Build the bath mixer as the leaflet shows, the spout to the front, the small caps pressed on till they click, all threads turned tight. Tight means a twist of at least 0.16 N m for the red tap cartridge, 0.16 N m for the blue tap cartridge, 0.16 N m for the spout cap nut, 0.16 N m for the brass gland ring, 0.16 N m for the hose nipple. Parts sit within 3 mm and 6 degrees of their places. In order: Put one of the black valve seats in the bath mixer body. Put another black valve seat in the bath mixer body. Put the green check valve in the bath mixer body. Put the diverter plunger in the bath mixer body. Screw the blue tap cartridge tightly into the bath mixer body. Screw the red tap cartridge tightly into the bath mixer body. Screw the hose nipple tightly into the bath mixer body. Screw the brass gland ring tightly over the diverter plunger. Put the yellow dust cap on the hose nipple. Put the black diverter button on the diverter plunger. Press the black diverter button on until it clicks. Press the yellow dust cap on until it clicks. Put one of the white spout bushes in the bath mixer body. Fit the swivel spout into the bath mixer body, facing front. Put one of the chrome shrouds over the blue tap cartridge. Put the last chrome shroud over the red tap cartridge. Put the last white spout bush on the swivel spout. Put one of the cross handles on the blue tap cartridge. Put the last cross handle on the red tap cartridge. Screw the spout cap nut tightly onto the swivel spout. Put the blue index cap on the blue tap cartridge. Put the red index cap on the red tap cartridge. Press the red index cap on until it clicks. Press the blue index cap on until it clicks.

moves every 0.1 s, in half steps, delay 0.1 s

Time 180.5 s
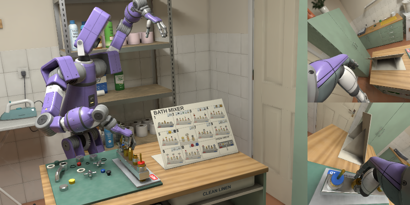C515 R458654627500600500600500505018t514530624i524559625m506565625r490543556e363620636 L501526752500600500416500554096t515512623i521394624m504394625r487393622e449513823

Rt499499500i500501500m501501500
Rt499499500i500501500m501501500
R499496498t500498500i500502500m500502500
R499492498t500498500i500502500m500502500
R500482500t501493500i500509500m500506500r500499502
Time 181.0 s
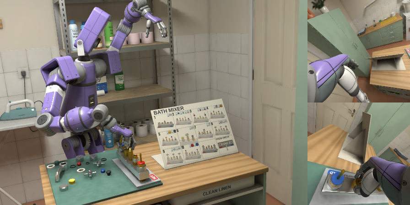C515 R458654627500600500600500505023t513528624i525562625m507568626r490543556e363620636 L501526752500600500416500554096t515512623i521394624m504394625r487393622e449513823

R500472500i500511500r500498506
R500456500t501496501i499509501m500503500r501497507
R495450496500504500500i499503501r500498506
R471460483500514500500i499500500r500500504
